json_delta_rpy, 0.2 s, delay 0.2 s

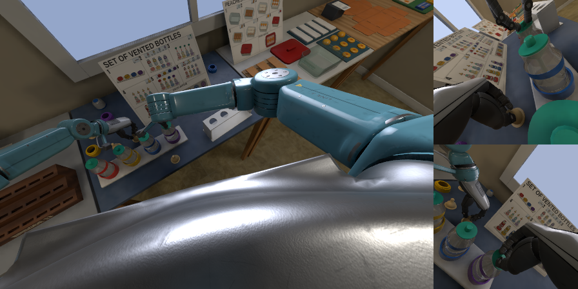R 465 109 138, 0 0 -100, 95 33 0, 10, tips 15 35 125, 21 59 125, 3 61 126. L 509 280 41, 0 0 -100, -76 65 0, 7, tips 15 -35 125, 21 -58 126, 4 -56 126. Base. Camera 96 -15 644, 41 -10 -91, -25 -97 0

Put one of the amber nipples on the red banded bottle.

{"right": {"grip": 0.29, "middle": {"middle_x": 1.0, "middle_y": -0.3, "middle_z": 0.0}}, "left": {"grip": 0.00, "thumb": {"thumb_x": 0.6, "thumb_y": -5.0, "thumb_z": -1.5}, "index": {"index_x": -0.8, "index_y": -1.3, "index_z": -1.0}, "middle": {"middle_x": 0.4, "middle_y": 0.8, "middle_z": -1.0}}}
